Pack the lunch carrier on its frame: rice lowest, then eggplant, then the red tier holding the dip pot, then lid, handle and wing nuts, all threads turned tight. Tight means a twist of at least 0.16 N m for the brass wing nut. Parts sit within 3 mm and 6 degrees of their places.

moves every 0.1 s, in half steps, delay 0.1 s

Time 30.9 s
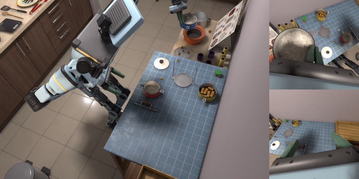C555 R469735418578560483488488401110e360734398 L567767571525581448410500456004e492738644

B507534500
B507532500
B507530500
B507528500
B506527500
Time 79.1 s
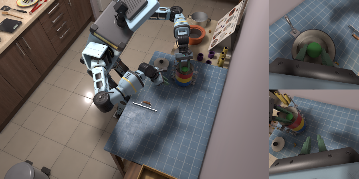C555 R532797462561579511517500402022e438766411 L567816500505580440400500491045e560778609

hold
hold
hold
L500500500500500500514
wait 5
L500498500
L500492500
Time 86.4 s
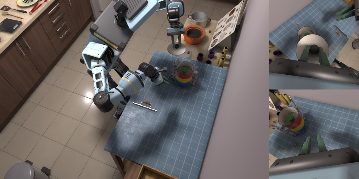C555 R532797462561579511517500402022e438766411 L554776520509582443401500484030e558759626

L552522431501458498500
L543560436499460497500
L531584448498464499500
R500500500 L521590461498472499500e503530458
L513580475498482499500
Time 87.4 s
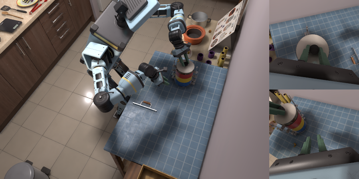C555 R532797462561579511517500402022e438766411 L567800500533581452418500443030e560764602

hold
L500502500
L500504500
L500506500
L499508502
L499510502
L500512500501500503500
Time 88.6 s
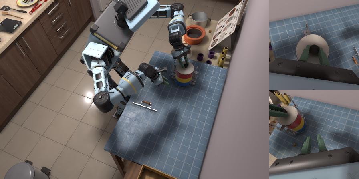C555 R532797462561579511517500402022e438766411 L567804500533582452418500443030e560767603

hold
R493508497497494503540 L500504500500500500515
R483516495495488507540
R467530490490478513540
R454542486485468520540
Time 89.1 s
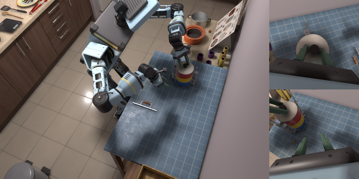C555 R530800461557581513524498403053e437767411 L567805500533582452418500443045e560767603

R444550482481460522540 L497492501
R439556480480458526529 L497484507
R439556480480456526500 L497476523
R438556477480456526500 L499472543
R438556477480456526500 L504476571500502500500
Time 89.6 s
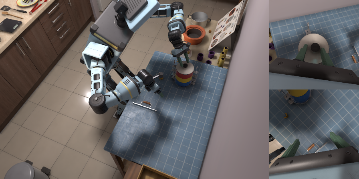C555 R514814456531594514560492421104e431769410 L567801504533582452418500443045e560766605

R437554479480456526500e494502499 L507484595500504500500e492492599
R440554478480458526500e496502500 L508494611e484494617
R444552478481460524500 L510498618498502499500
R455552483485468520500 L509500620498502499500
R470548489490480513500 L509500620500504500500
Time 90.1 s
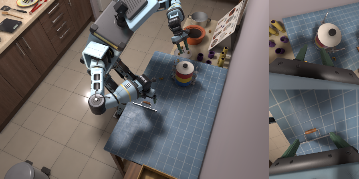C555 R497829450504600503588498452104e429770410 L569798532533581451417500445045e556765632

R485536494493490506500 L511500620500504500500
R495522498 L510502622
R500510500500500500500 L509500620498502499500
L509500620
L509500620500502500500
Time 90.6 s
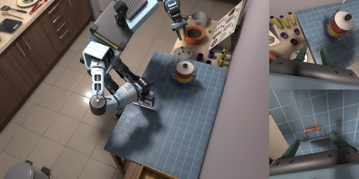C555 R495837449500600500591500458104e429773410 L572798566532580449415500447045e538767665

L509500620500504500500
L509500613
L511500605498502499500
L507502584e434500532
L504500556500502500500e460506517
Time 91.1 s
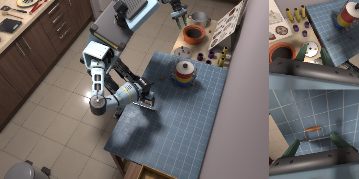C555 R495836449500600500591500458104e429773410 L574798597532579447414500449045e511766684

L503500528
hold
hold
hold
R500504500
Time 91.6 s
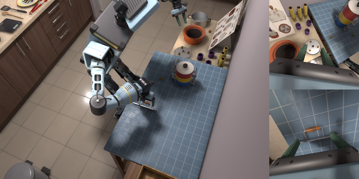C555 R495836449500600500591500458104e429773410 L575798602531579447414500450045e505767686

R500508500
R500516500
R500522500
R500526500
R500526500
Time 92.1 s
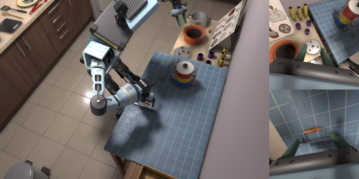C555 R495840449500600500591500458104e429774410 L575798602531579447414500450045e505767686

R500522500
R500518500
R500512500
R500508500
hold
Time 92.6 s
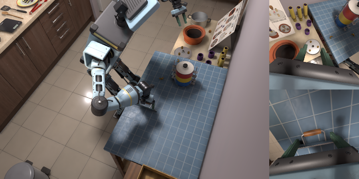C555 R495845449500600500591500458104e430776410 L575798602531579447414500450045e505767686

hold
R500500500500500500460
R500500500500500500460
R500500500500500500460
R500500500500500500460
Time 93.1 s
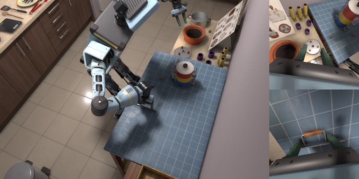C555 R495846449500600500591500458078e430777410 L575798602531579447414500450045e505767686

R500500500500500500490
R500500500500500500490
R500500500500500500490
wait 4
R500494500
R502484501
R503468503503500499500
R504452506505500498500
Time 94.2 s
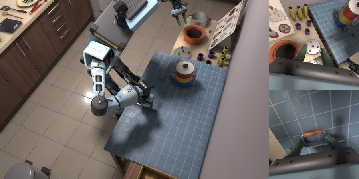C555 R495844449500600500591500458077e430776410 L575798602531579447414500450045e505767686

R509432510511500496500e488474497
R515418515516500494500e488470497
R525418528519500491500e501474498
R537432540522500490500 Le500502500
R552454556524500491500
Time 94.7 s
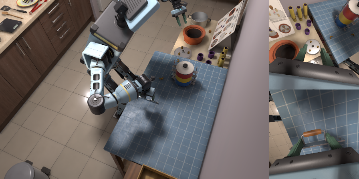C555 R499824455507599514591500458077e428770410 L575798602531579447414500450045e505767686

R564476567524500491500
R565494572522500490500
R561496566519500491500
R543498547514502493500
R527500529509502495500
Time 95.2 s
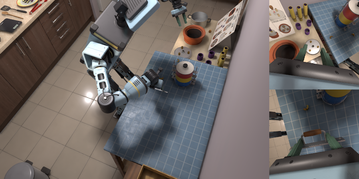C555 R516819472515593533591500458077e442770412 L575798602531579447414500450045e505767686

R512500512
hold
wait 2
B500499500
B500495500
B500489500
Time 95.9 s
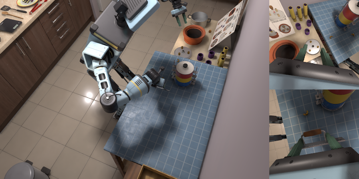C555 R518819474516592535591500458077e445771412 L575798602531579447414500450045e505767686

B500483500
R499500497 B501478500
B501474500
B501471500
B500468500
